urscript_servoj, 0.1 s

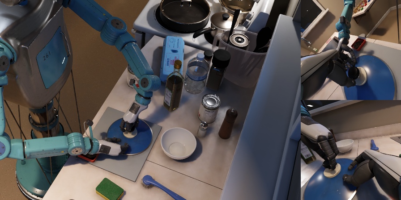R joints 14 39 -38 97 36 -22 66, 481 -142 39, 17 76 -62, 98 -22 1, 10, tips 18 29 124, 16 64 124, 6 44 73. L joints 72 -7 -84 34 108 -64 -76, 493 -79 78, 0 0 -100, 25 97 0, 21, tips 1 -23 125, 28 -73 126, 7 -44 72. Torso joints 444. Camera 814 -1000 1448, -16 61 -77, 94 33 6
servoj([0.2503, 0.6829, -0.6719, 1.6970, 0.6311, -0.3880, 1.1597]) # right
rq_move(229) # right
set_thumb([0.018, 0.029, 0.124]) # right
set_index([0.016, 0.064, 0.124]) # right
set_middle([0.006, 0.044, 0.073]) # right
servoj([1.2576, -0.1162, -1.4648, 0.5927, 1.8899, -1.1236, -1.3191]) # left
rq_move(200) # left
set_thumb([0.001, -0.023, 0.125]) # left
set_index([0.028, -0.073, 0.126]) # left
set_middle([0.007, -0.044, 0.072]) # left
set_torso([0.444])

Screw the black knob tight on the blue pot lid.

servoj([0.2527, 0.6770, -0.6795, 1.6855, 0.6289, -0.3933, 1.1554]) # right
rq_move(218) # right
set_thumb([0.015, 0.026, 0.124]) # right
set_index([0.015, 0.067, 0.125]) # right
servoj([1.2579, -0.1214, -1.4632, 0.5808, 1.8917, -1.1271, -1.3254]) # left
rq_move(182) # left
set_thumb([0.017, -0.019, 0.125]) # left
set_index([0.014, -0.076, 0.126]) # left
